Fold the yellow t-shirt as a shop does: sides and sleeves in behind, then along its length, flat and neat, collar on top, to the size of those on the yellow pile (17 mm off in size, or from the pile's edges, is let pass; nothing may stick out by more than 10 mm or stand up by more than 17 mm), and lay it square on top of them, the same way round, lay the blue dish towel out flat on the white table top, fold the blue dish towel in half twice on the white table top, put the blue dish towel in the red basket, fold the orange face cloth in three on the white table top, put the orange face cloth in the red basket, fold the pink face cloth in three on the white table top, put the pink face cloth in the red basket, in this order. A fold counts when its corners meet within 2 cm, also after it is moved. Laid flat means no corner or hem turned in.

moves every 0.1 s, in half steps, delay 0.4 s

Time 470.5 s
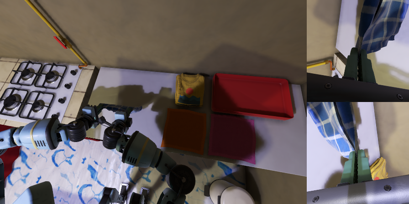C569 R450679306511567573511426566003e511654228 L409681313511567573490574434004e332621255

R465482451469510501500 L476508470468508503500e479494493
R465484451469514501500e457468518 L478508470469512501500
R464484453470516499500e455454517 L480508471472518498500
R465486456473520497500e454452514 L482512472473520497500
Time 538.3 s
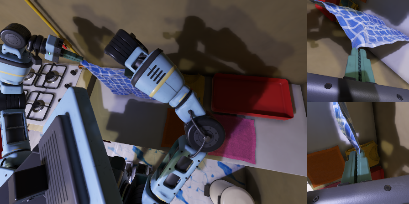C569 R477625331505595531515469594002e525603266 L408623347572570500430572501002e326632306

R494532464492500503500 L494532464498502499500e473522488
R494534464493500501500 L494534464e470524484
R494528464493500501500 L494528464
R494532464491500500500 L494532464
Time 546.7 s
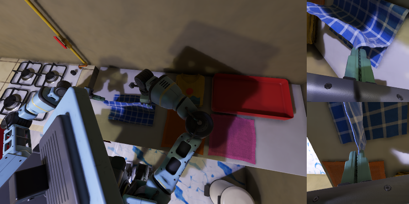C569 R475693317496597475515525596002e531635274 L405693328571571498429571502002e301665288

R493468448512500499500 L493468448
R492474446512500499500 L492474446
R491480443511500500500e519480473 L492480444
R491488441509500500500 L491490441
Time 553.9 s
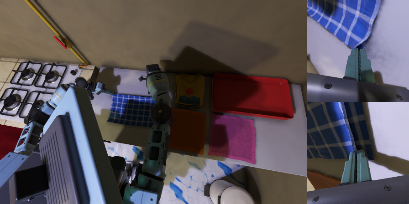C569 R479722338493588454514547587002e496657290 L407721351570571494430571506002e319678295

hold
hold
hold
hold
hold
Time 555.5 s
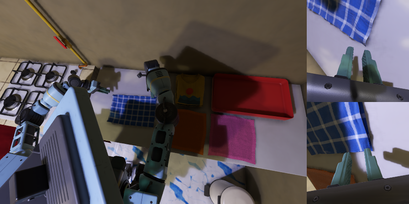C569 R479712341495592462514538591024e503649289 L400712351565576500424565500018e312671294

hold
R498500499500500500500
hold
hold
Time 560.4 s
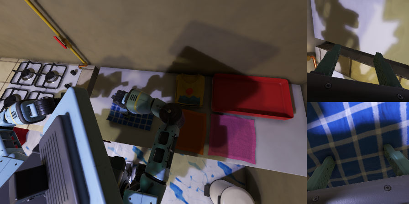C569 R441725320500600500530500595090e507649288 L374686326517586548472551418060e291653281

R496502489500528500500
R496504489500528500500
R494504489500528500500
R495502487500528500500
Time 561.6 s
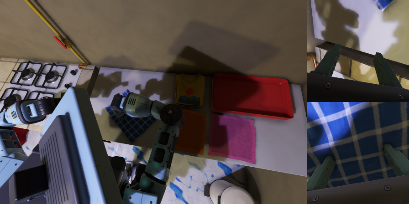C569 R437725314500600500578500562090e507651287 L374686326517586548472551418060e291653281

R495502482500528500500
R494504484500528500500
R494504484500526500500
R495502482500526500500
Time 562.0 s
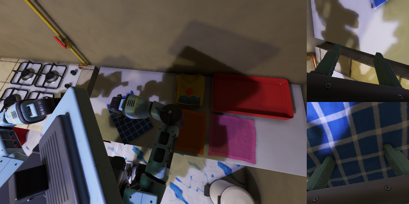C569 R436725311500600500590500543090e506652287 L374686326517586548472551418060e291653281

R495502482500528500500
R495502482498528499500
R493502481498528499500
R493502481500528500500
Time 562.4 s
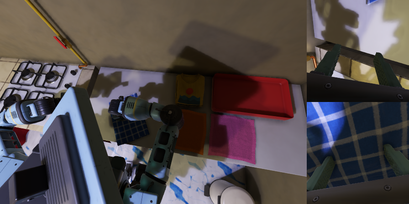C569 R435725308500600500597500524090e507653287 L374686326517586548472551418060e291653281

R493502481500526500500
R495502482500526500500
R494502484500520500500
R496504489500514500500
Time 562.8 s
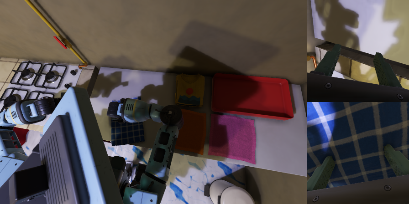C569 R433725304501600500600499503090e506654287 L374686326517586548472551418060e291653281

R498504495500508500500
hold
hold
hold
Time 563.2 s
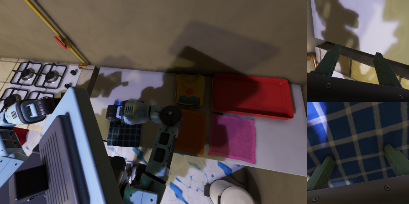C569 R432725300500600500599500487090e506656287 L374686326517586548472551418060e291653281

hold
R501502498497502501500
R499502497497504501500
R499502497500506500500
R499502497500508500500
R499504497499508502500
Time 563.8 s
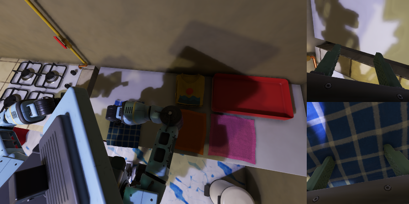C569 R432725300500600500599500484090e506656287 L374686326517586548472551418060e291653281

hold
R501502498500502500500
hold
hold
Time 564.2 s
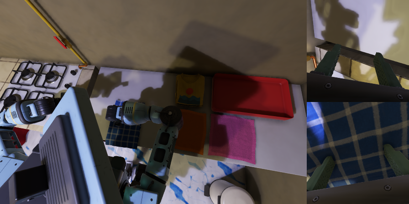C569 R432725300500600500598500479090e506656287 L374686326517586548472551418060e291653281

hold
R500488500499500502494 L516506494498492499515
R502472501 L534514489500486500500
R507454503503492499494 L550522481502482501500
R511446505506484496500 L556526479502480501500e565522556
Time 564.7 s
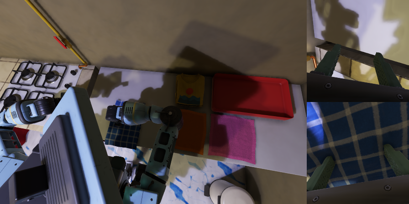C569 R432725299500600500597500477090e506657287 L374686326517586548472551418060e291653281

R514454504509478495497 L549524483504484500500e556518545
R516468503510472493500 L536516488507490499500
R518478504510468492500 L525514489505496498500
R519482506512468492500 L522512490505498498500
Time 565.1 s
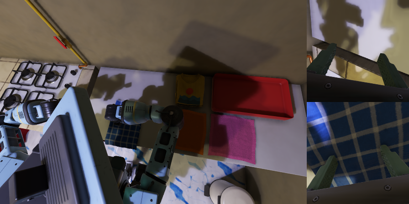C569 R432721299500600500598500478079e507654287 L378688324513586549477551417075e298656288

R519484506512468492500 L519512493507498499500
R520486505512468492500 L518510495507500499500
R518486504510468492500e511476496 L516510494506500501500
R518488504510468492500e513474495 L516510494506500501500
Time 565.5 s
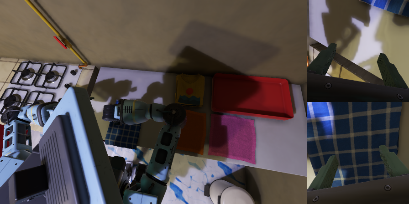C569 R436712300504600508600496499075e509647287 L388693320509584553487554417075e308660295

R517490506510468492500 L516510494507500499500
R517490506511470490500 L516510494505500498500
R515490505512470488500 L516508494505500498500
R515490505514470489500 L513508495507500499500
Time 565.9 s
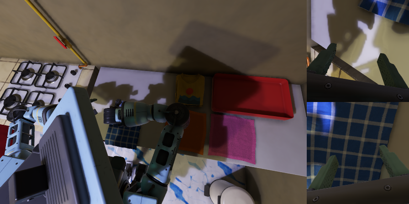C569 R440708301506598518597490522075e512643286 L392695319509581557488558420075e312663297

R515492505512470488500 L513510495507500499500
R518494504513470486500 L515510496504500500500
R515496505514472484500 L515508496504500500500
R515496505514474484500 L513508495507500499500
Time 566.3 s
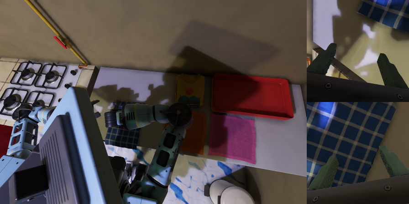C569 R444706302509596528588480543075e514639285 L396697318510579561488562422075e316666298

R514496504514474484500 L513506495507500499500
R514498504512474483500 L513506495504500500500
R513498506513474482500e493480501 L514508498504500500500
R513498506515474482500 L512508497505500498500
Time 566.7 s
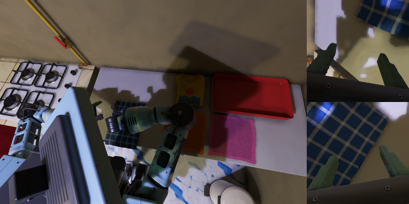C569 R447705303511591539574466558075e516636284 L399699317510576564489565425075e319668299

R512498503515474482500 L513506495505500498500
R512498503515474481500 L513506495506500501500
R511500505515476481500 L512508497506500501500
R511500505515476481500 L512506497504500500500
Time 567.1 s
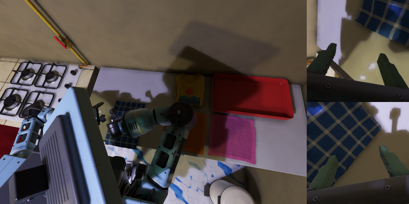C569 R450704304513586550556452567075e515632284 L402701316510573568489568428075e323671300

R511500505515476481500 L512506497505500498500
R512500503515476482500 L512506497505500498500e513500501
R509500504511480485500 L511506496
R505500502507486490500 L507504499502502501500
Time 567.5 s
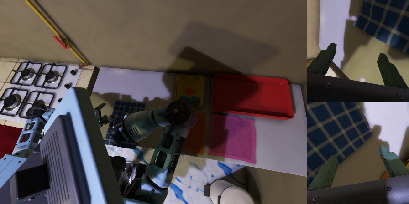C569 R453704305514577562535438570075e514630284 L404702315511570571489572431075e326673301

R502502501504494495500 L503504499502500501500
hold
hold
hold
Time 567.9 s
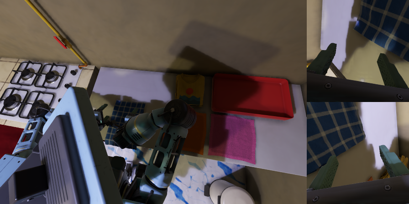C569 R455704306513569571516428568075e513628284 L407703314511568573490574433075e329674301

B496500500
B487500500
B473500500
B459499500
B448499500
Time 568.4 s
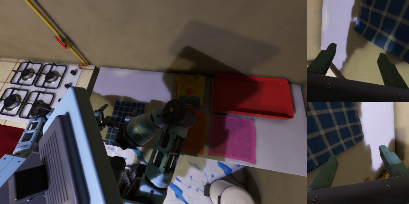C569 R455704306512567573510426566075e512628284 L407704314511567574490574434075e330674301

B442499500
R501498498 B439500500
B440500500
B444499499
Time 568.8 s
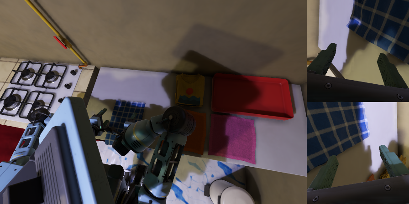C569 R454704297512567573511426567075e511628274 L406704304511567573490574434075e328674291

B452499499
B463500500
B477500500
B491500500
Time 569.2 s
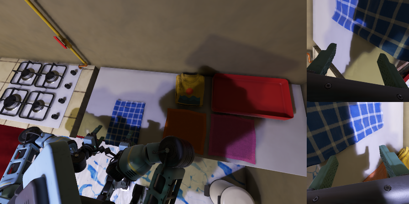C569 R451704274512567573511426566075e507628248 L403704282511567574490574434075e325674266

hold
hold
hold
hold
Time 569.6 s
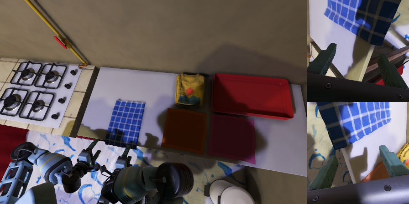C569 R448703253512567573511426566075e505628231 L400703261511567574490575434075e322674249

hold
hold
hold
R500508500503500499500 L500508500503500499500
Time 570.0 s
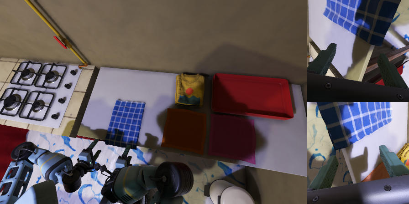C569 R448704254512567573511426566075e505628232 L400704262511567573490574434075e322674249

R498518499507500499500 L503518499507500499500
R497528501509500500500 L503528499510500498500
R497532501512500499500 L504534500512500499500
R497536501514498498500 L502536501513500499500
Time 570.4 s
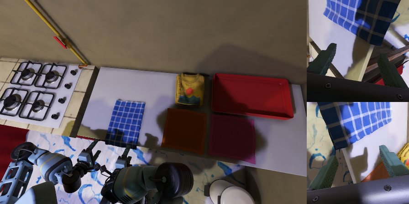C569 R448704254512567573511426566075e505628231 L400704262511567573490574434075e322674249

R497536501514498498500 L502538501514500498500
R499536502516500498500e473542512 L502536501514500498500
R499536502516500498500e471540511 L502536501514500498500
R499536502516500498500 L502536501516502498500
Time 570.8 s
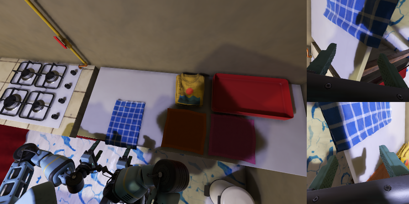C569 R448709254513562577510422561075e502634234 L400709262512562578491579439075e323678247

R499534502516500498500 L501536503517502497500
R501534507519500497500e487554499 L503534508519500497500e508516493
R502530514519500497500e501558492 L503530512519500497500e511512496
R505520524512500499500e516542490 L505520524512500497500
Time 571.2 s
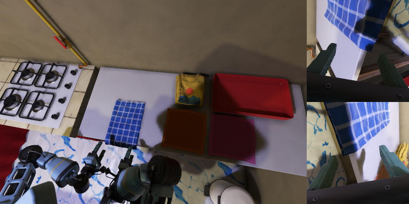C569 R448716255513554583508416553075e496643236 L401716262512554583492584446075e323682245

R505506533507500499500e527524488 L503508532507500499500
R504498530e525512489 L504498530
R504496521e521504492 L504496521
hold
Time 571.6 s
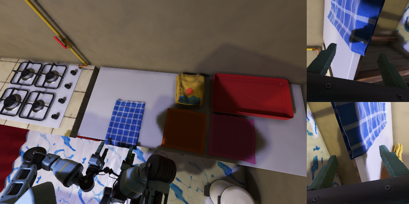C569 R448723256514542590506409542075e493655236 L401723263514542590493591458075e325686243

hold
hold
R499498506e508502497 L501496507
R501492512e516504494 L501492512
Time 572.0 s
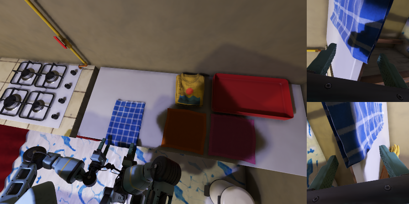C569 R449725262514538592506407537075e498658234 L402725269514538592494593463075e325685244

R504486511e519500493 L501484512
R501478507e516496494 L501480507
R500472504e517496492 L501474503
R500474500e517498492 L501474498
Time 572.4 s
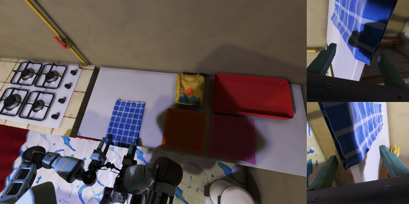C569 R449724263514538592506407537075e499658234 L402724271514538592494593463075e324684244

R501480498e514502493 L501478498
R499486497e511506494 L498486499
hold
L500498500
